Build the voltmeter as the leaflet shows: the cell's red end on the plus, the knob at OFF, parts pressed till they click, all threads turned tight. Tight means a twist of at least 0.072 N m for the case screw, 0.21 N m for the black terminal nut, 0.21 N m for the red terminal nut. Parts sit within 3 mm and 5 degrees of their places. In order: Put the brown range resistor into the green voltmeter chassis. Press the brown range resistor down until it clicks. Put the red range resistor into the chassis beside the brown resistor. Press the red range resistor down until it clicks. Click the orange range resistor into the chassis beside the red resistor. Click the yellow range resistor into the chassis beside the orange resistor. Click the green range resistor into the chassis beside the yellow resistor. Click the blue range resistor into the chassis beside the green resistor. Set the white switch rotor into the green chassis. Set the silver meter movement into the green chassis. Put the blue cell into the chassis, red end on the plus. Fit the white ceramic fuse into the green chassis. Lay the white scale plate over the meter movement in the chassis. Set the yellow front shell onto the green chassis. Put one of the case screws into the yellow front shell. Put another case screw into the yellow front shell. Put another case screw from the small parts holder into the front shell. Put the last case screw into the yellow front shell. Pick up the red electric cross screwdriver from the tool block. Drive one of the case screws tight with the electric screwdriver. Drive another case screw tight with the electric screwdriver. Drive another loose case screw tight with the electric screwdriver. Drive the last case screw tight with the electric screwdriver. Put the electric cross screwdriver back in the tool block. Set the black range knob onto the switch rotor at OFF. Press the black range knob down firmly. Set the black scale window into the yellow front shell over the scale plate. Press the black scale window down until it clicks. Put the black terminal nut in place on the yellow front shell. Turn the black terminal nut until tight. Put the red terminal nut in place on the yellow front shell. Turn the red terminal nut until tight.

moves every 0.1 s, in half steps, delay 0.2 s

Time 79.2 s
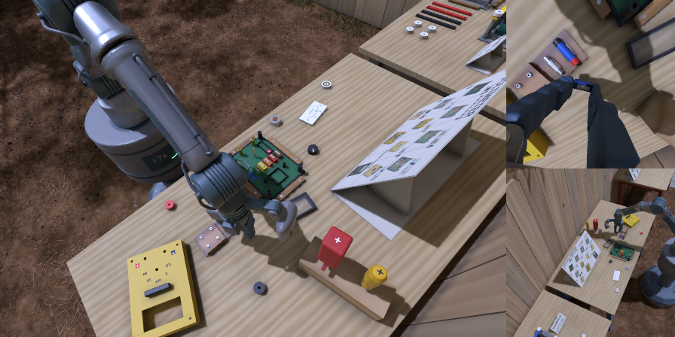C556 R475664315506600497593494464029e418544372

R504496619502548499500
R503498614503544501500
R503500603503536500500
R502512574501524501500
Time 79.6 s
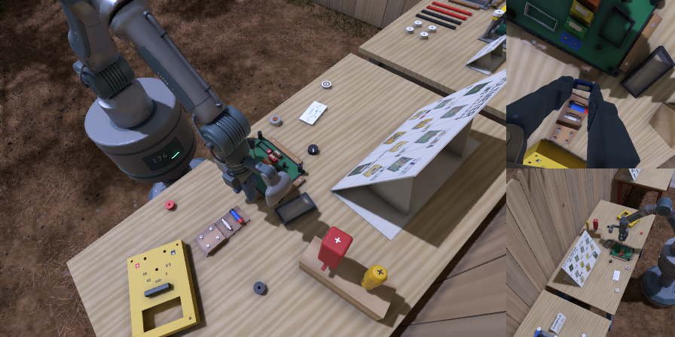C556 R476664343504600495572494431029e417535386

R499522541500512500500
R499518516501506499500
hold
hold
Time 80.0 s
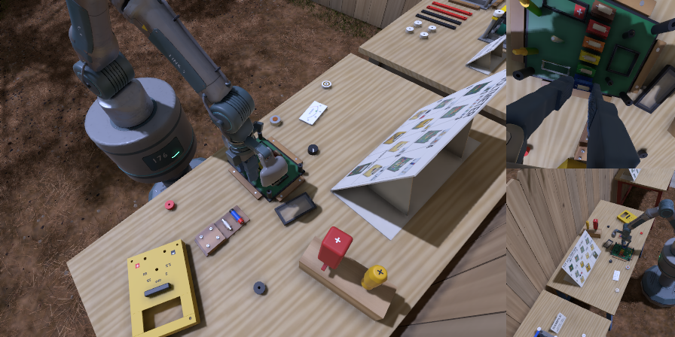C556 R477668351504600495565494425029e419534390

hold
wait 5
R496502499
R496506499499500502500
R496508499
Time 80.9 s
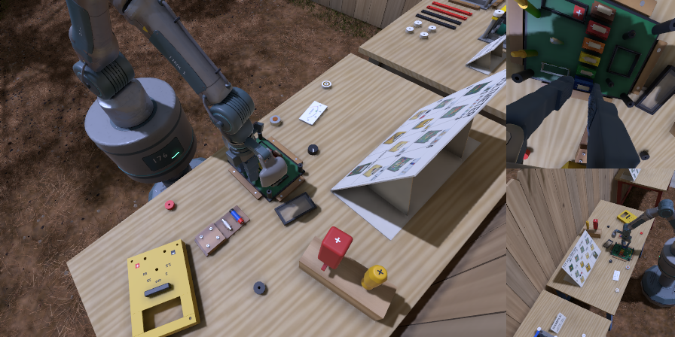C556 R477668351504600495565494424029e419535390

R497508500
R497512500
R499514502
R499516502
